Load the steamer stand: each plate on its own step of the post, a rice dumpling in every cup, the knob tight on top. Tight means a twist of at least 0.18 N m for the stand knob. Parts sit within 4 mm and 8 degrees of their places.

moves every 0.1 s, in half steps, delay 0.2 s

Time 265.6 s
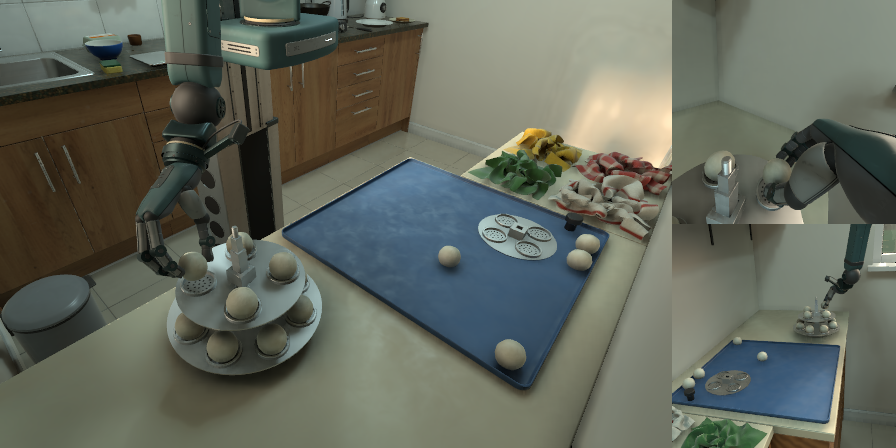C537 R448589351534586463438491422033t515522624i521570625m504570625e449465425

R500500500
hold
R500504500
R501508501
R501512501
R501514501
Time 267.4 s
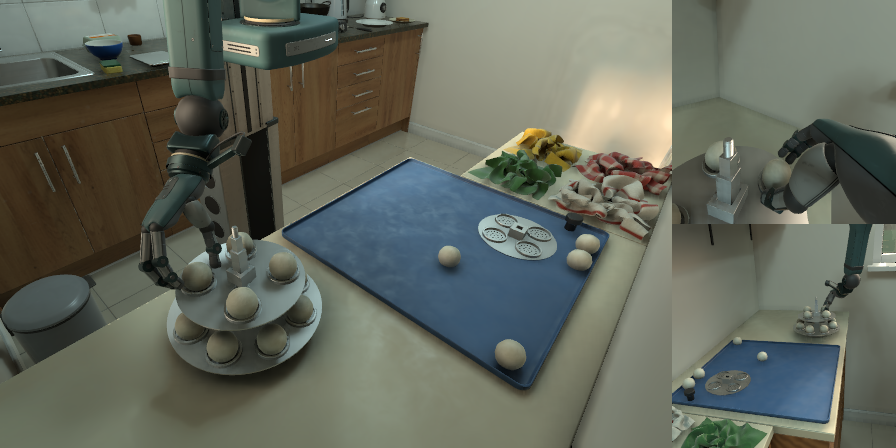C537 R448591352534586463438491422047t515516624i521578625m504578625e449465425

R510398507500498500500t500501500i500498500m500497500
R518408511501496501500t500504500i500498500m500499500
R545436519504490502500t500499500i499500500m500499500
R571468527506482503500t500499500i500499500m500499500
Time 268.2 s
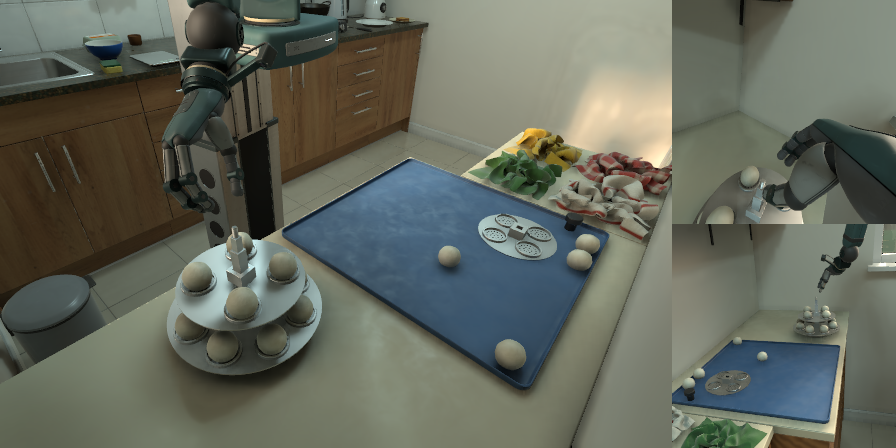C537 R465564360536589471451492413039t515520624i521574625m504574625e459443442

R609500538505470506500
R609498538504470507500
R609500541504468507500
R612500541504468507500
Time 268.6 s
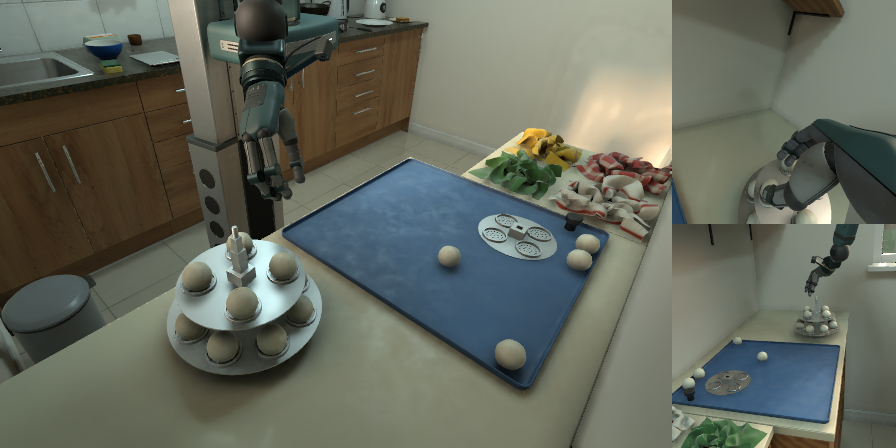C537 R488564369536592483471493404039t515520624i521573625m504574625e469440446

R612498541504468507500
R612498541503466509500
R612500541503466509500
R612500541503468509500
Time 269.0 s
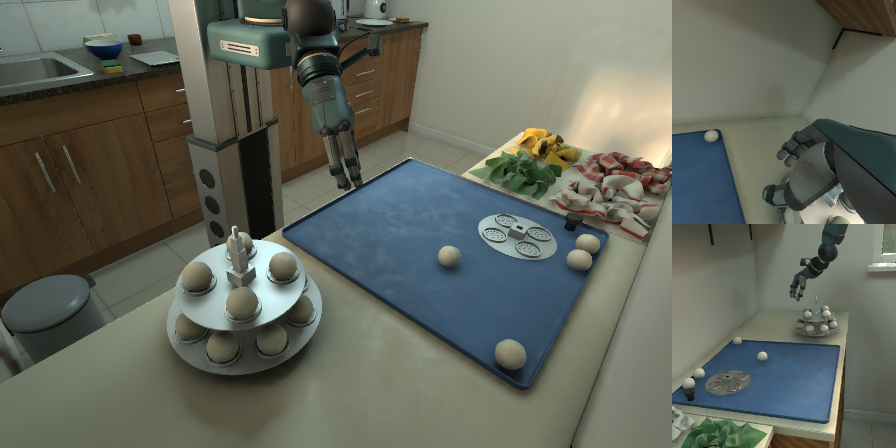C537 R510564378533594494496495400039t515520624i521573625m504574625e478440450

R612500541501468507500
R610500542500468508500
R612500544500466508500
R612500544500468508500
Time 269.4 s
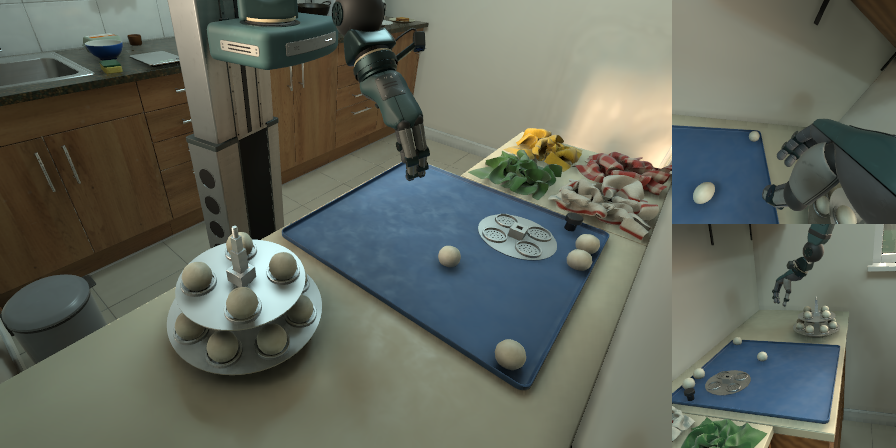C537 R533564387527596502521496402039t515520624i521573625m504574625e487441453

R612500544498468507500
R610498542498468507500
R612498544497468508500
R610500545497468508500
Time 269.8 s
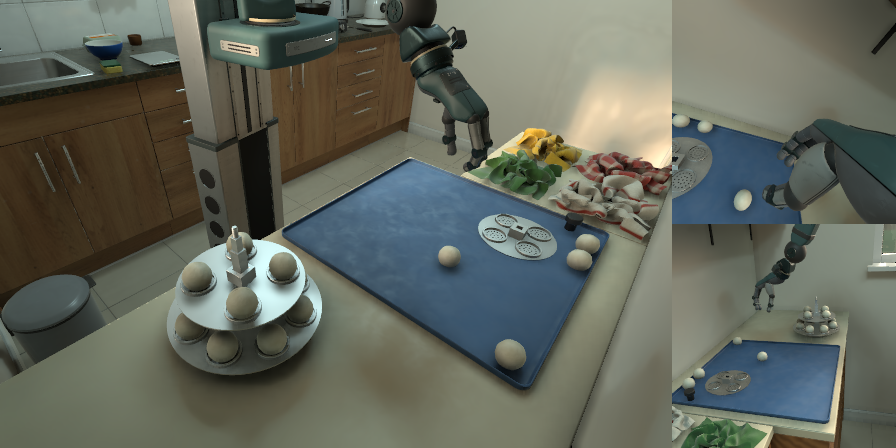C537 R556564396519598507545498411039t515520624i521573625m504574625e497444456

R607500545495470507500
R606502544497472506500
R595512540497474506500
R578526534496480504500
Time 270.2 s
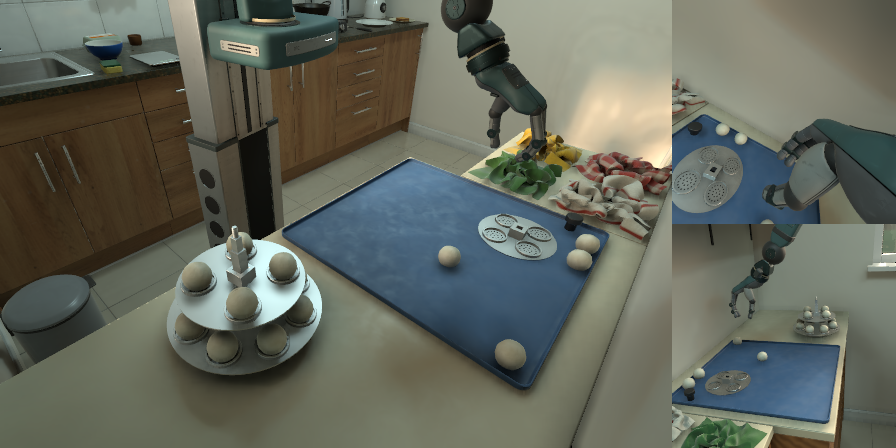C537 R579564405510599508565499424039t515520624i521573625m504574625e508449459

R554558523499488501500
R531590513500494500500
R519606509499496499500
R515610508
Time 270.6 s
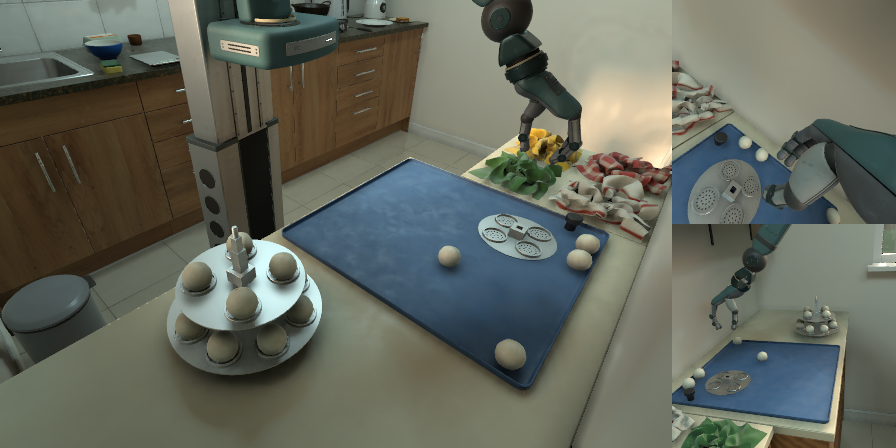C537 R594574411506600508574501433039t515520624i521573625m504574625e518460458

R514608506499498499500
R513602505
R508578503
R504550502
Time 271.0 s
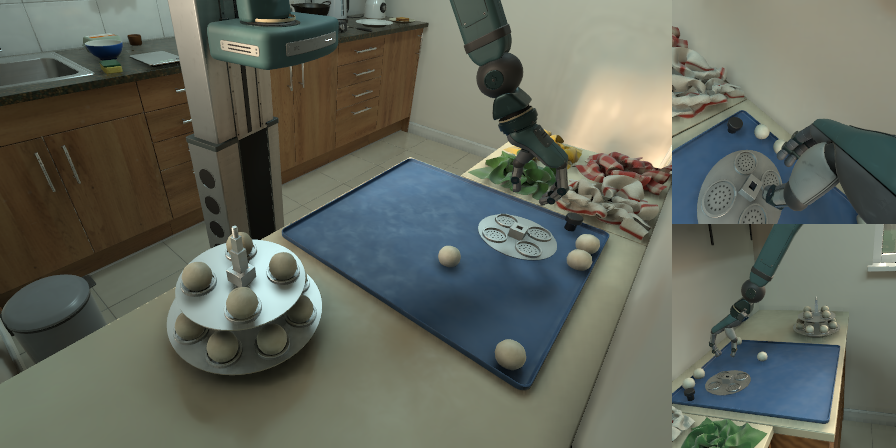C537 R597597413506600507576500435039t515520624i521573625m504574625e526478454

R501522501499500499500
hold
R500500500500500500500
R500500500
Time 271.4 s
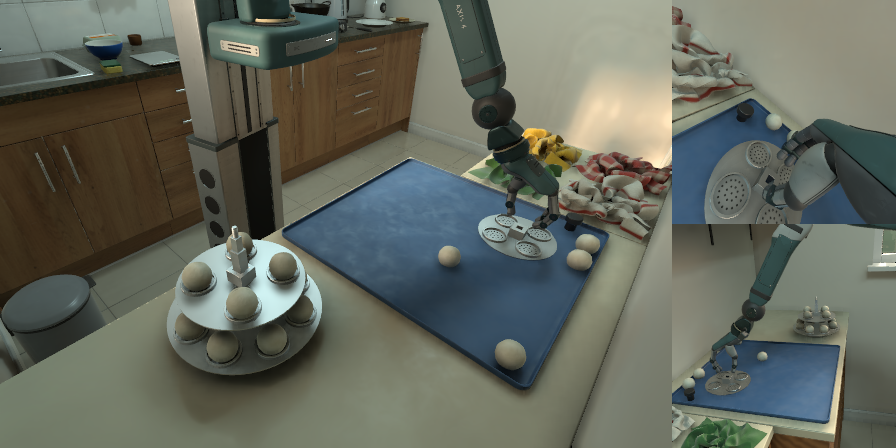C537 R598607413506600507576500435039t515520624i521573625m504574625e528483454

R500502500
R499508501
R499516499
R500526500
R500534500t500505500i500495500m500495500
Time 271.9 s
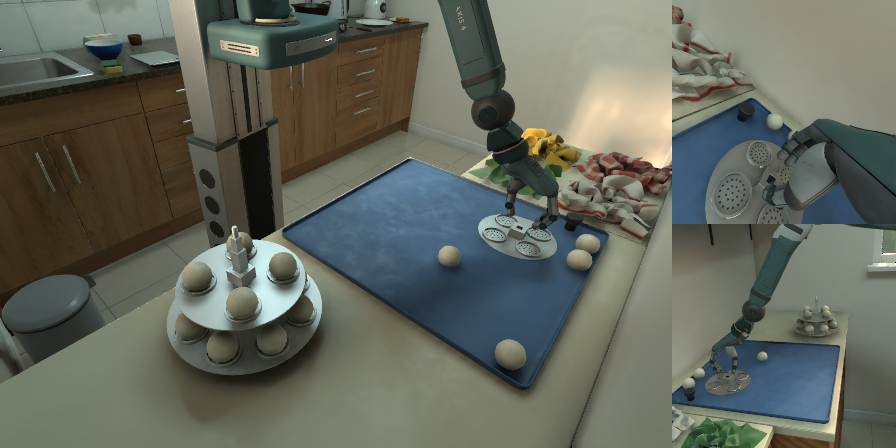C537 R598608413506600507576500435039t515520624i521573625m504574625e528485453

R500530500
R500520500t500505500m500495500
R499510501t500505500i500495500m500495500
R500504500t500505500m500495500
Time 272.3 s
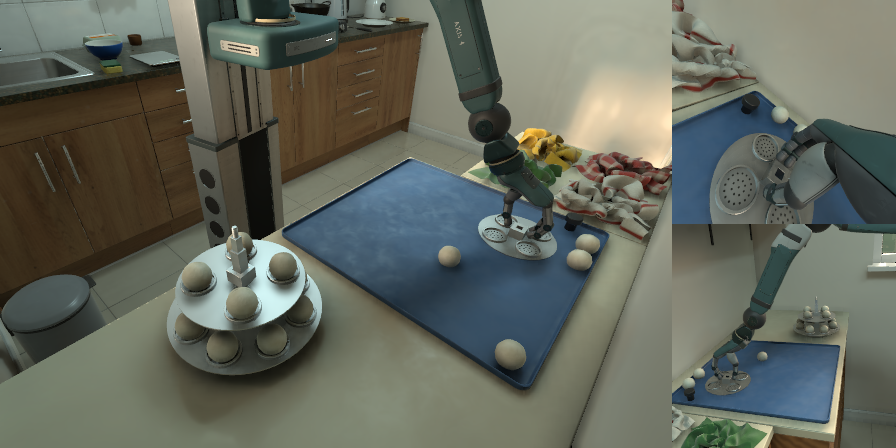C537 R598614413506600507576500435031t515523625i521569625m504570625e529490453

Rt500499500i500495500m500495500
Rt500505498i500498499m500499499
Rt501511497i500495498m500498498
Rt501517495i499493497m500497498
Rt501515497
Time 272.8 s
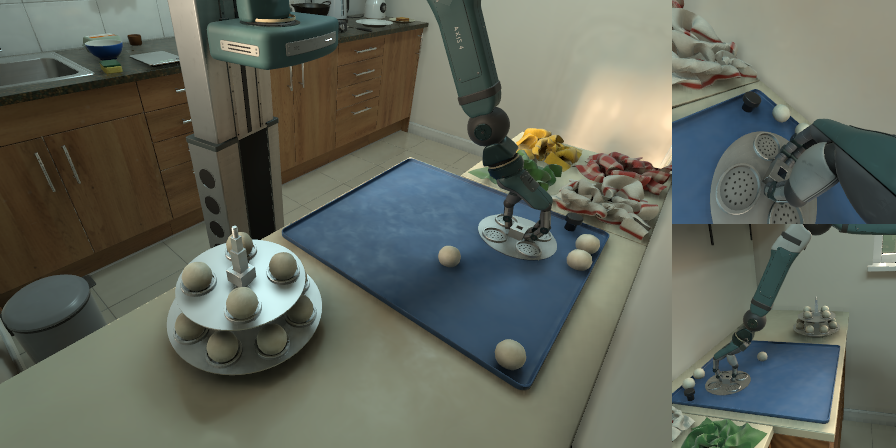C537 R598615413506600507576500435027t515525624i521566625m504567625e529491453

Ri499492498
Rm500496499
R499500499
hold
R499498499501504499500
R499498499504508496500
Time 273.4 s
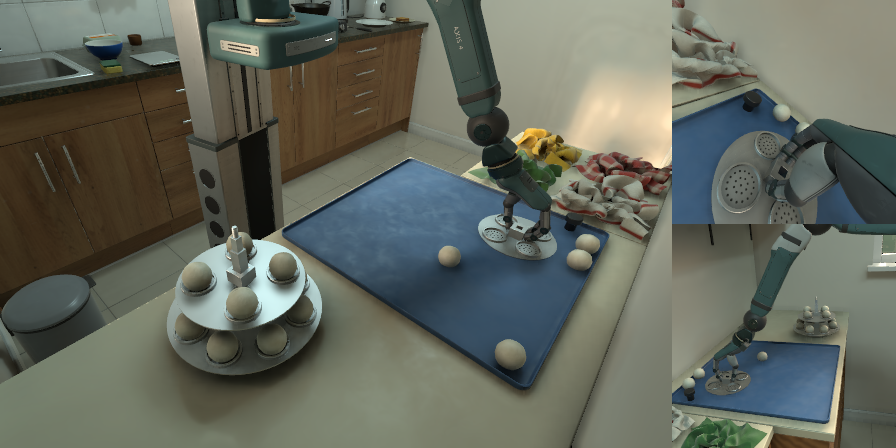C537 R598615413506600507576500435025t515527624i521567625m504567625e529491453

R500498497507514493500
R499498499510520490500
R496498498512522486500
R496498496512524486500
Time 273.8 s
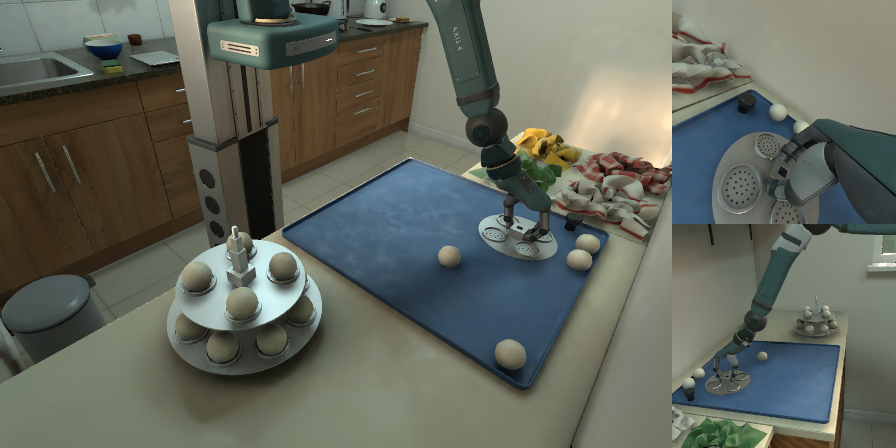C537 R598615413512599512569500428025t515527624i521567625m504567625e529490452

R497498497513524485500
R496498498512524483500
R496498498511524482500
R496500498512524481500
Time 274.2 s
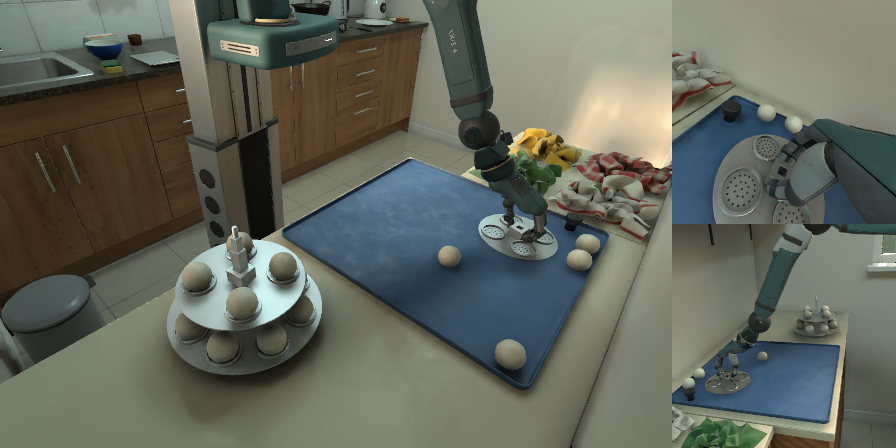C537 R598615413526595517555500416025t514527624i521567625m504568625e528490452

R494500500511522479500
R494500500509520481500
R496500501506514486500
R497500500505508490500
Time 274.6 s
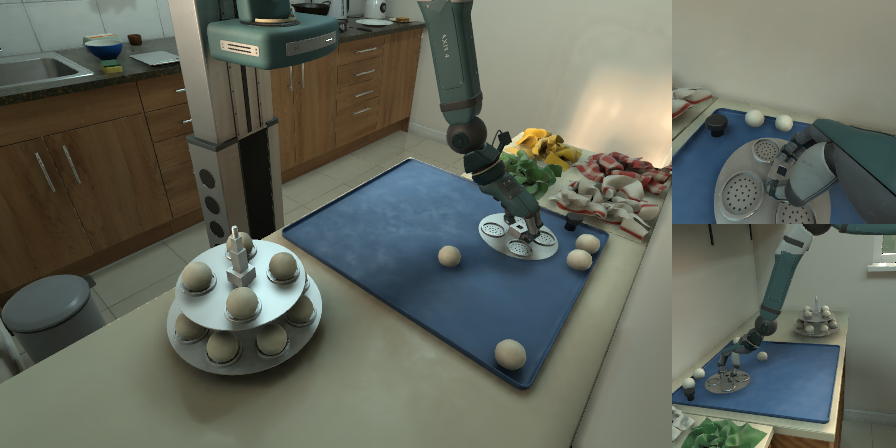C537 R598614413543589519540500408025t514527624i521567625m504568625e528491451

R500502500
R500502500501502499500t503510498i500494499m500496499
Rt501503500i500498500m500499500
R500500500t500499500i500501500m500501500
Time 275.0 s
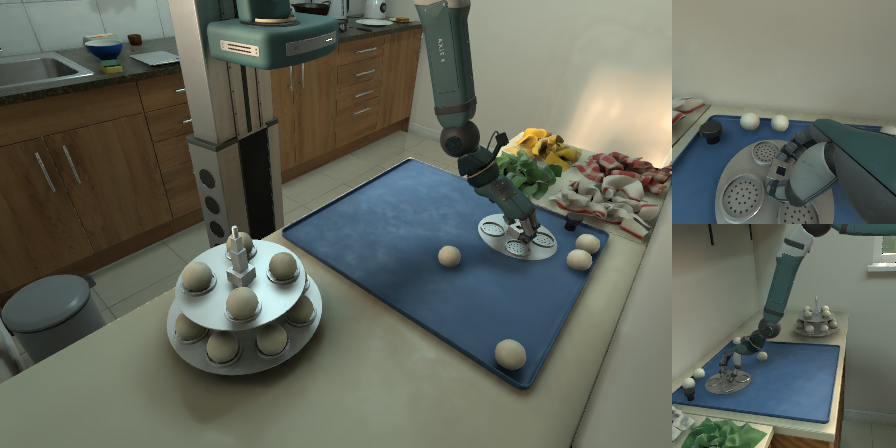C537 R598615413547586518536500407026t514526624i521566625m504568625e528492451

Rt500497500i500504500m500504500
Rt500497500i500505500m500505500
hold
Ri500501500
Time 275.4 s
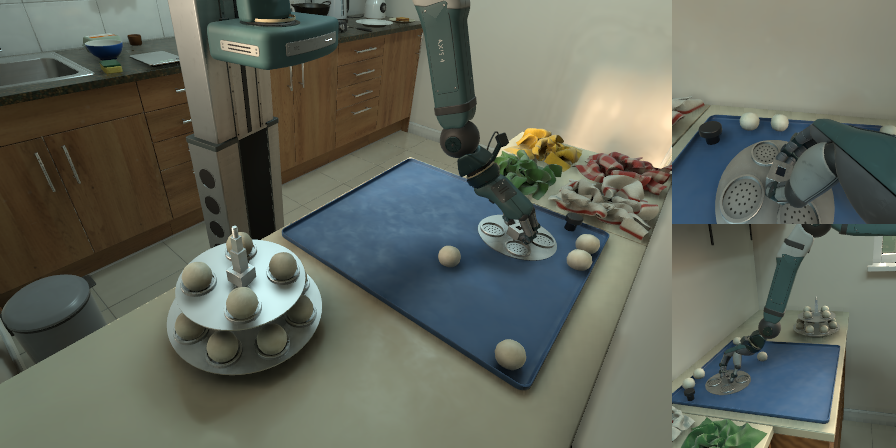C537 R598615413547586518536500407032t514523625i521570625m504571625e528492451

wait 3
R500500500499498501500
R500500500497496506500t502507500i500495500m500496501
R500498500498494507500m500496500
R501498499498494507500t501507500i500495500m500495500
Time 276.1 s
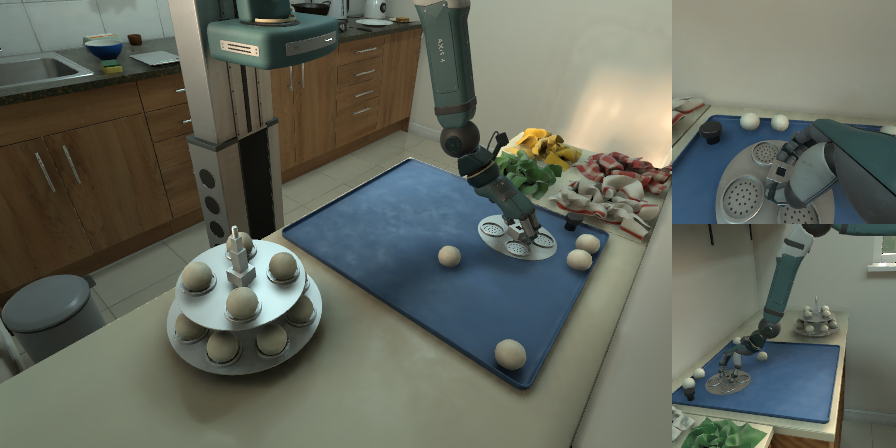C537 R598615413546587518537500407034t513522625i521571625m504572625e528492451

Rt501501500i500499500m500494500
R500500500t501504499i500498500m500499500
Rt501510497i500494498m500498499
Rt501516495i500491497m500497498
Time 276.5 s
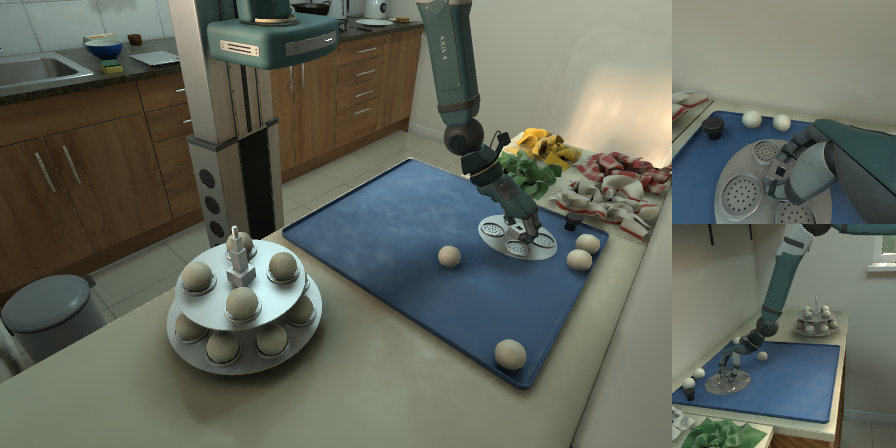C537 R598615412542589519540500408027t515526625i521568626m504568626e528491451

Rt501517495i500490497m500496498
hold
hold
R500494500m500495499
R500486500
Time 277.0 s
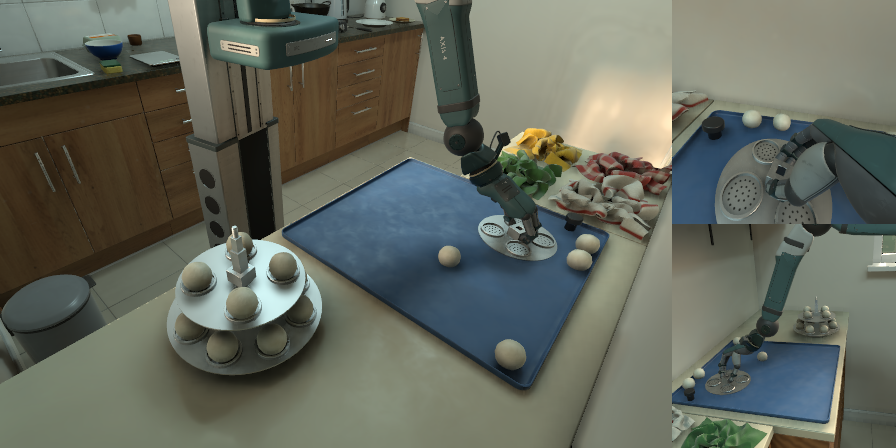C537 R598615413542589519540500408025t515527624i521567625m504568625e528491451

R500478500
R500474500
R500476500
R500482500
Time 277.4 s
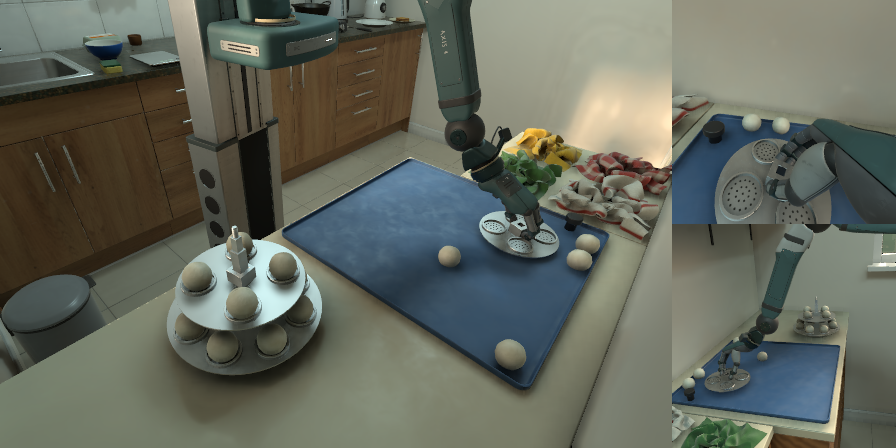C537 R598611412542589519540500408025t514528624i521567625m504568626e527488451

hold
hold
hold
hold
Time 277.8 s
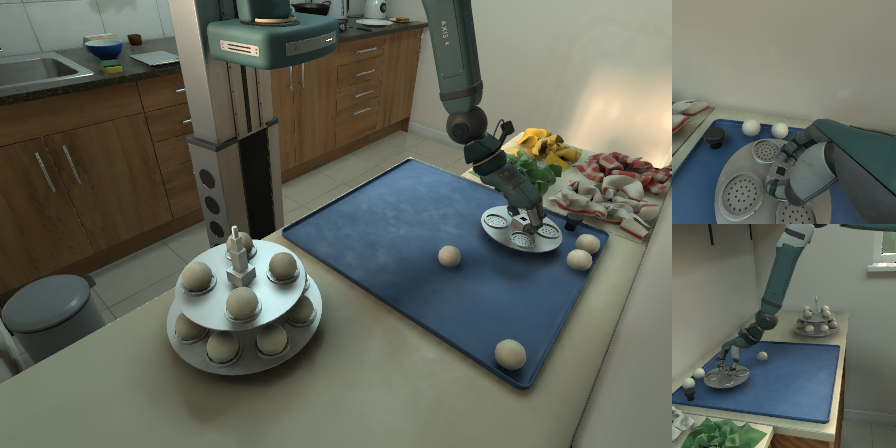C537 R598609412542589519540500408025t514528624i521567625m504568626e527486451

R500490500
R497478500
R489464497500502500500
R478452491500504500500
R460446483500506500500
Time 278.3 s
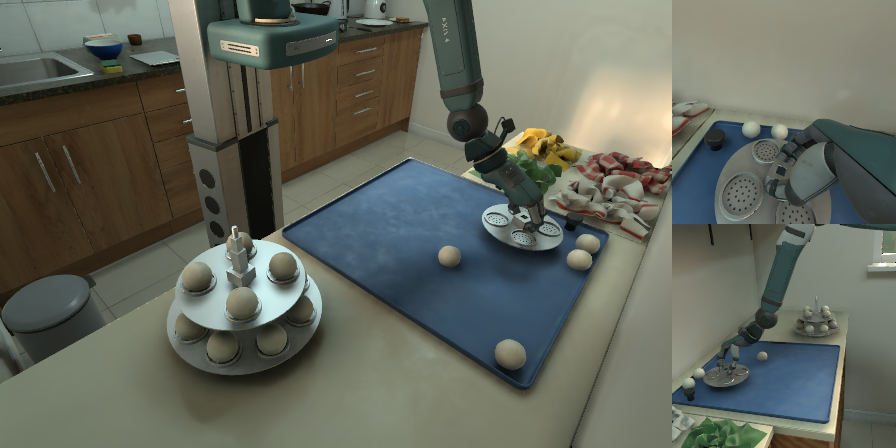C537 R597606412542589519540500408025t514528624i521567625m504568626e526482452

R442446475500510500500
R432448470500512500500
R429448470501512501500
R428446469501514501500t503515496m501494497
